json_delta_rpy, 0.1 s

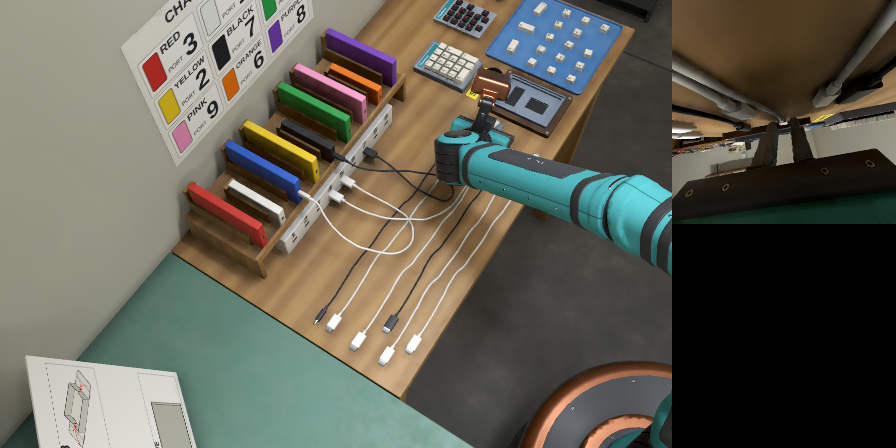R 622 -403 16, 1 -82 -57, 100 2 -1, 18. Camera 380 472 1199, 30 -39 -87, -86 -51 -6

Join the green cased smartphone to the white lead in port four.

{"arm": {"position": {"x": 0.0, "y": -0.2, "z": -0.6}, "grip": 0.00}}
